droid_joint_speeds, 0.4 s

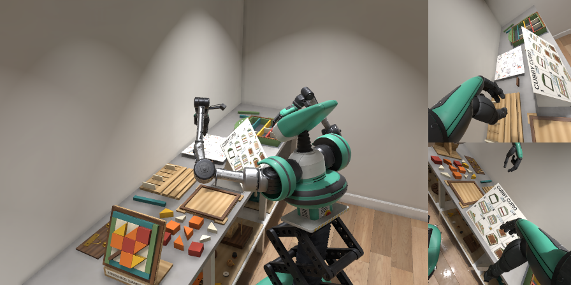R joints 85 55 -18 125 106 -107 18, 365 -178 307, -1 0 -100, 61 79 -1, 96, tips 15 -12 123, 21 106 124, 4 106 125, -13 107 122, -28 104 102. L joints 109 54 -49 91 91 -99 3, 535 246 342, 1 2 -100, -81 58 0, 19, tips 15 -30 125, 24 -64 126, 6 -63 126, -9 -41 66, -22 -39 60. Torso joints 159. Base. Camera -835 1221 1089, 72 -54 -43, -60 -80 0

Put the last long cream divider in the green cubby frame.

[-0.01, 0.01, 0.01, 0.00, 0.00, 0.00, 0.00, 0.00, 0.000, 0.000, 0.000, 0.000, 0.000, 0.000, 0.000, 0.000, 0.000, 0.000, 0.000, 0.000, 0.000, 0.000, 0.000, -0.35, 0.24, 0.03, -0.08, -0.09, 0.35, -0.76, 0.80, 0.000, 0.000, 0.000, 0.000, 0.000, 0.000, 0.000, 0.000, 0.000, 0.000, 0.000, 0.000, 0.000, 0.000, 0.000, 0.000, 0.000, 0.000, 0.000]
